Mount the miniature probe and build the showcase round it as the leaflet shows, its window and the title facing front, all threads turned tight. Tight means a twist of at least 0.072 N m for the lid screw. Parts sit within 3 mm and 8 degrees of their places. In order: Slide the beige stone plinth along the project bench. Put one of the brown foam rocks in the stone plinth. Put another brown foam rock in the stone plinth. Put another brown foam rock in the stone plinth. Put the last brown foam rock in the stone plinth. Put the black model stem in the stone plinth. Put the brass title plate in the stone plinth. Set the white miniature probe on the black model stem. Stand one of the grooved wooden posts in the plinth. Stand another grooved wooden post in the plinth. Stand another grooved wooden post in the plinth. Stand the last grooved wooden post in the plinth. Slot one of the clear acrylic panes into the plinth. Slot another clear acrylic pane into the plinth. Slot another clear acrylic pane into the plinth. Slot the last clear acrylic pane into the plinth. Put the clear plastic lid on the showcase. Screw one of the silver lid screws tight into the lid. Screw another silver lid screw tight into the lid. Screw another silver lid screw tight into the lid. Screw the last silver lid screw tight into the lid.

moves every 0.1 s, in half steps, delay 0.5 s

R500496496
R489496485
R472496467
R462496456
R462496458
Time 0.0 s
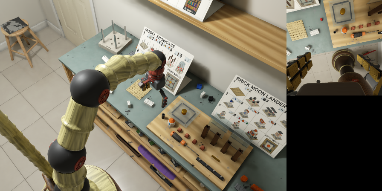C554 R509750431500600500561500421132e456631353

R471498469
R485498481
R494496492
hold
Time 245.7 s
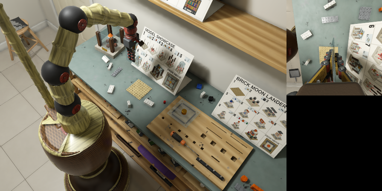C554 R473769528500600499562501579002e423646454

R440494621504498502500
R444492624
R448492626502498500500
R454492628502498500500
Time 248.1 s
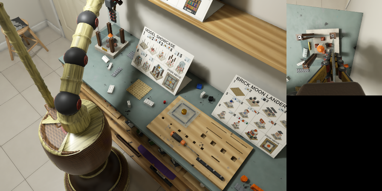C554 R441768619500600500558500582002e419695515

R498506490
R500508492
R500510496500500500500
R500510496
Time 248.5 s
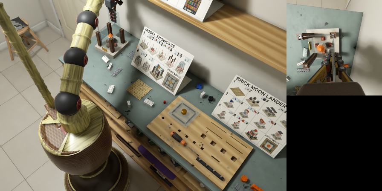C554 R441768619500600500558500582002e419694515

hold
R498498494
hold
R498496494
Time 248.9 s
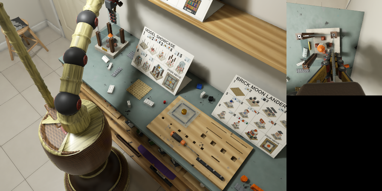C554 R441770619500600500558500582002e419694515

hold
hold
hold
R498494494
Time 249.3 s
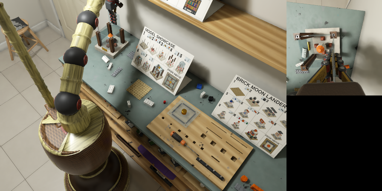C554 R441771619500600500558500582002e419694515

hold
hold
hold
R500522494
R500552494
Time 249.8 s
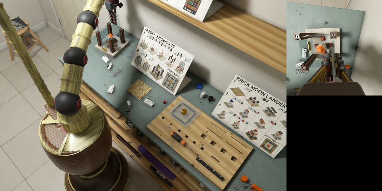C554 R441772619500600500558500582002e419694515

R500578494
R498584496
R498588496
R498584496
R500568494
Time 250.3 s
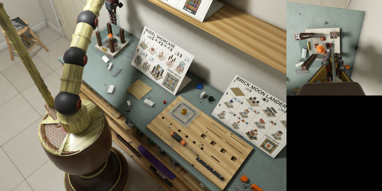C554 R441775618500600500558500582002e419696515

R500548494
R500524494
R498504496
hold
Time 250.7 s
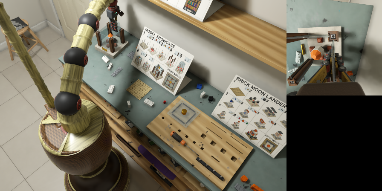C554 R441793619500600499558500582002e420702517

hold
R498500496500500500510
R498500496500500500508
hold
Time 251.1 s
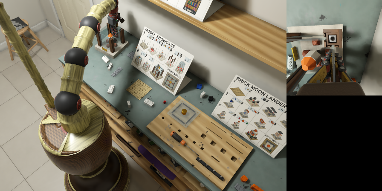C554 R441802618500600500558500582002e420705518

hold
hold
hold
hold
hold
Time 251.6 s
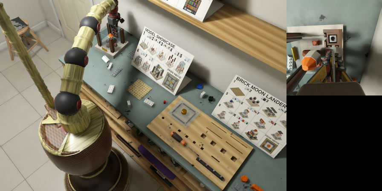C554 R441802618500600500558500582003e420705518

hold
hold
hold
R500494496
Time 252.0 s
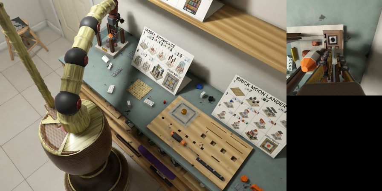C554 R441803618500600500558500582014e420705518

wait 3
R500478496
R500456496
R498424496
R498406494500500500536
R498392496
R502394492
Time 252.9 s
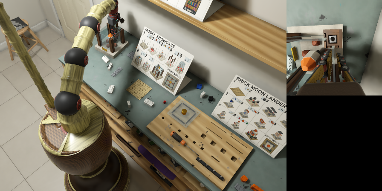C554 R441803618500600500558500582014e420705518

R513410469498508500500
R529432437498516500500
R546458408500522500500
R559476391500524502500
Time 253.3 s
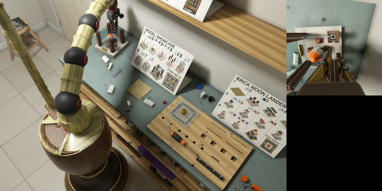C554 R441787619501600500558499582014e419697515

R566492383500526502500
R569498385498528500500
R569504385498528500500
R571506385498530500500
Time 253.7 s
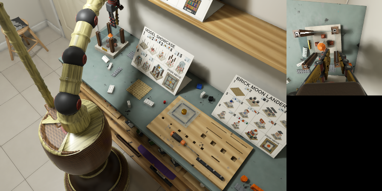C554 R445771611501600500563500577035e421681506

R573508385498532500500
R573506385498532500500
R573508385498534500500
R573510387498534498500
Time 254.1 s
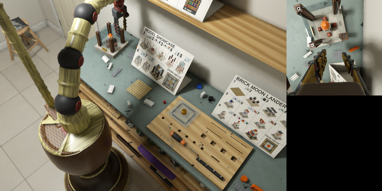C554 R459770587500600501577500564050e426666489

R575512387498534498500
R575512387498534500500
R577510389498536500500
R577512389498536500500
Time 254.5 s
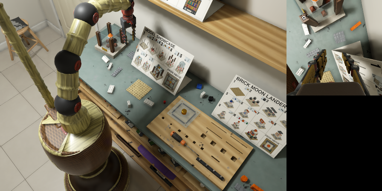C554 R474772564499600501590500545050e431658475

R577514389498534498500
R577514387498534498500
R577514389498536498500
R577514389498536500500
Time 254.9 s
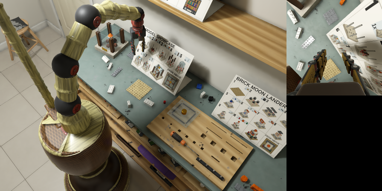C554 R490775540499600501598500521050e436654464

R577514391498534500500
R579514392498534498500
R579516392498532498500
R579518390498532498500
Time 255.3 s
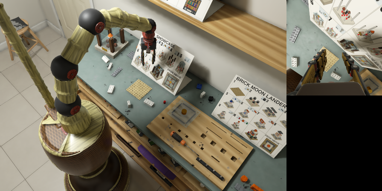C554 R506779518500600501600500495050e442653455

R579520392498532498500
R581520392498530498500
R581520394500530498500
R579524394500528498500
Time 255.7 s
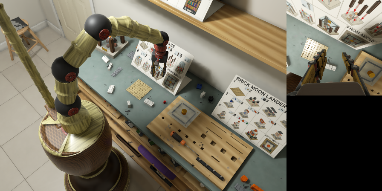C554 R522783495499600500596501470050e450654447

R577528397498526498500
R574534405498524498500
R555542431498520498500
R534546458498514498500
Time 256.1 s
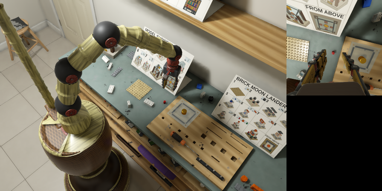C554 R538787472499600500587501450050e460658439

R513534483
R502520498
R498506502
hold
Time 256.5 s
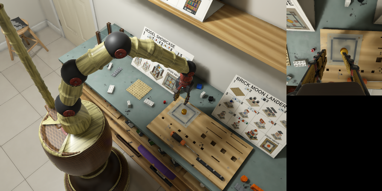C554 R554794452499600501576501434050e471665432

hold
hold
hold
hold
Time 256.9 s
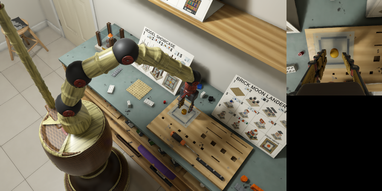C554 R557801448500600500573500431050e474669431

R496496502
R496496506
hold
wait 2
R494510494
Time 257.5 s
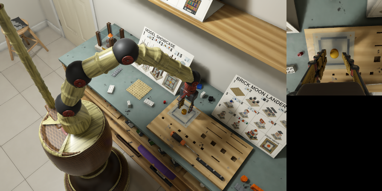C554 R557802448500600500573500431050e474669431

R492526490
R494534492
R498530498500500500468
R498518500
R496506500
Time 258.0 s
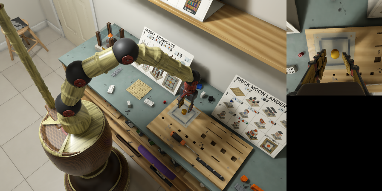C554 R557802449500600500573500431050e474669431

R496498500500500498500
R496496500
hold
hold
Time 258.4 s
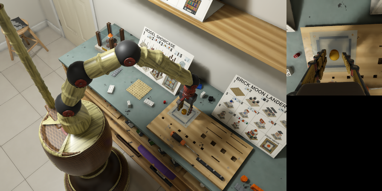C554 R557809447500600500573500431050e477672431

hold
hold
R498486500
R494474504
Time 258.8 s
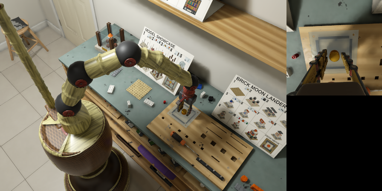C554 R556809447500600500573500431037e477672431

R479450515
R457432530
R431428553500498500500
R412436574
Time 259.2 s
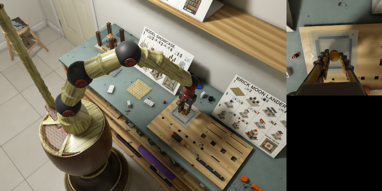C554 R556809447500600500573500431030e477672431

R408448588500498502500
R410454592500498502500
R410462594500496502500
R409464596
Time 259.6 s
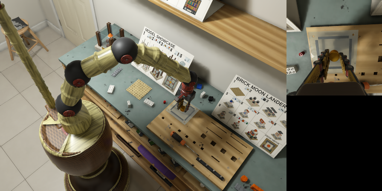C554 R551800452501600500573499431030e467663433

R409466598502498502500
R411466598502498502500
R411468598502496502500
R413470600
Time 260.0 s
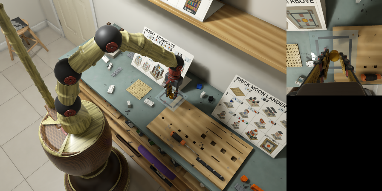C554 R533789470501600499574499433030e453655439

R413472600502496502500
R415472602
R415472602502496502500
R417474602
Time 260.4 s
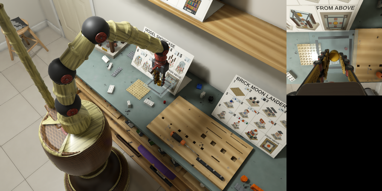C554 R514783490501600499575499434030e442650445

R417474602502496502500
R417474602
R419476604502496500500
R419476604
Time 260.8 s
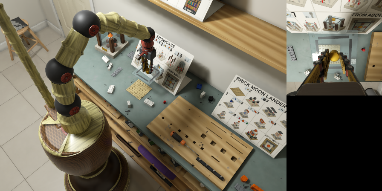C554 R497778512501600500576499436030e433648452

R419478606502496502500
R421478606
R423478607
R423478609502498500500
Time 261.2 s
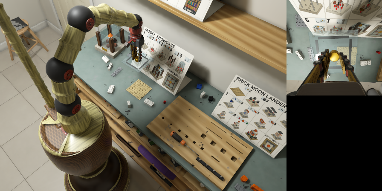C554 R480773533501600499578499437030e428649460

R423480609502496500500
R423482609
R425482609502496502500
R429484611
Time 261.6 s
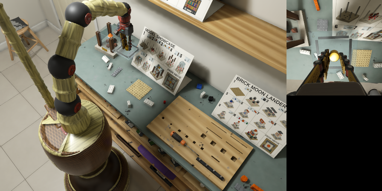C554 R463770556501600499579499439030e423653472

R433492609502498500500
R439500603
R454514580504498500500
R474526551
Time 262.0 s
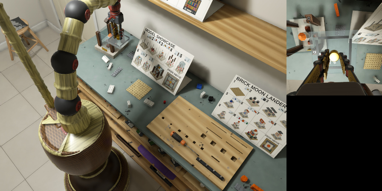C554 R447766579501600499580499440030e418661486

R491524522
R500514504
hold
hold
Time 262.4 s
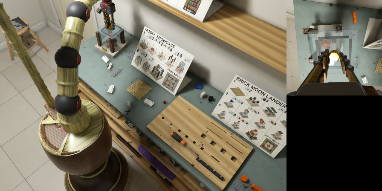C554 R434766602501600499581499442030e414674502

hold
hold
hold
hold
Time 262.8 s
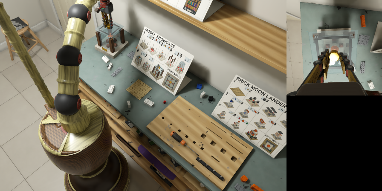C554 R432771607500600500582500442030e414678504

R500494494
R502494490
hold
hold
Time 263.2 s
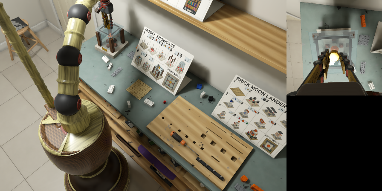C554 R432771607500600500582500442030e414678504

hold
hold
R496500496498500500500
R494504496498498498500
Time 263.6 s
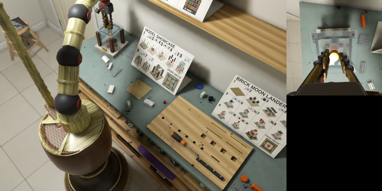C554 R432771606500600500582500442030e414677504

R496510496
R498510496
R500508496
R500504496
R500502496
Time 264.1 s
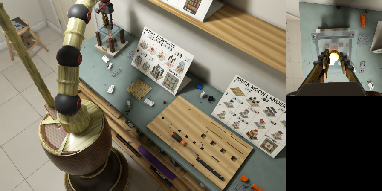C554 R432772606500600499582499442030e414678504

R500502496
hold
hold
hold
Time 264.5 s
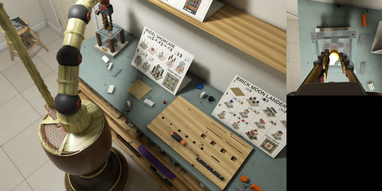C554 R432775606501600499582499443030e414679505

R498502496498500498514
hold
hold
hold
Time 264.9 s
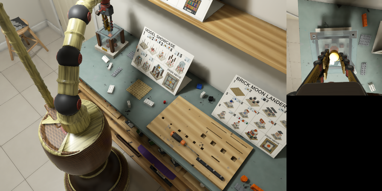C554 R432775606500600500582500443030e414679505

hold
hold
hold
hold
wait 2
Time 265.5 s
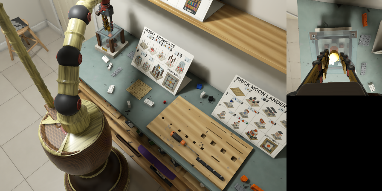C554 R432776606501600499582499443041e414679505

R500468496500500500475
R502444492
R513438471
R525456439500502500500
R546476408
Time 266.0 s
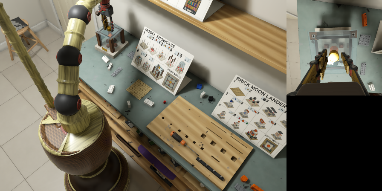C554 R431776606501600499582498443044e414679505

R561492385
R570504373
R572504375498502500500
R572506377498504500500
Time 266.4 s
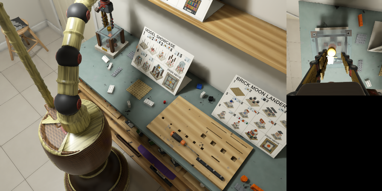C554 R434766601501600499582499443038e414672499

R572508377
R572508375
R572506375498502500500
R574508377
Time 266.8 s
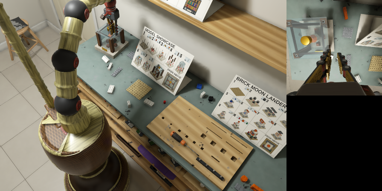C554 R448767576501600500581499442019e419658482

R574508377498502500500
R574508377498502500500
R576506379
R576508379498502498500
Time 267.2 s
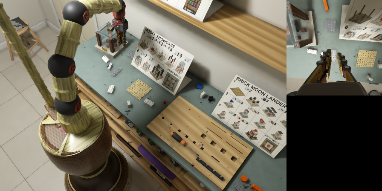C554 R463769551501600500580500440019e423650466

R576508377498502498500
R576508377498504498500
R578508377
R578508379498502500500
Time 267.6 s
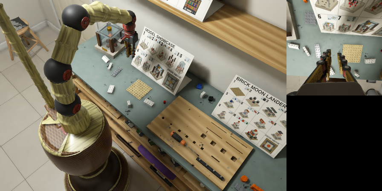C554 R478771526500600500580500440019e426646453

R578508379498502500500
R578508379
R578508379498502498500
R578508377
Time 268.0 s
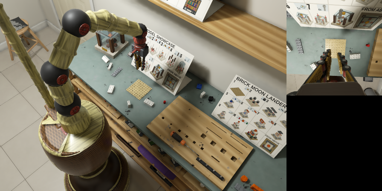C554 R494774500500600500578500438019e429644442

R580508378498504498500
R580508380
R580510380
R578510379498502498500
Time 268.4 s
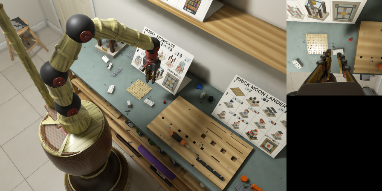C554 R509776476500600501578501437019e435645435

R578510379
R580508380496502498500
R580510380496502498500
R580512382498502498500
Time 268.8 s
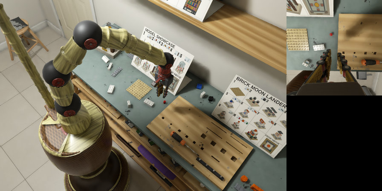C554 R525778451500600501577501436019e444647428

R578512381498502498500
R578510381498502498500
R578512381498502498500
R578514381498502498500
